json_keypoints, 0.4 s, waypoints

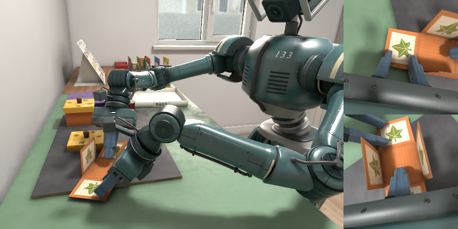R 612 -38 840, 35 48 -81, 81 -59 0, 0. L 650 64 826, 52 -40 -75, -61 -79 1, 35. Base. Camera 754 536 1160, -47 -82 -34, -87 49 3
{"right": {"points": [570.4, -95.5, 937.0, 604.1, -32.5, 840.1, 620.3, -44.2, 840.1]}, "left": {"points": [588.0, 112.6, 915.9, 633.5, 42.3, 825.7, 667.1, 86.1, 825.4]}, "base": [0.0, 0.0, 0.000]}

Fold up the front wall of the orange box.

{"right": {"points": [561.4, -108.0, 1002.8, 590.4, -51.8, 900.3, 606.7, -63.6, 900.4]}, "left": {"points": [588.6, 111.7, 909.4, 633.0, 42.4, 817.8, 666.7, 86.3, 817.6]}}
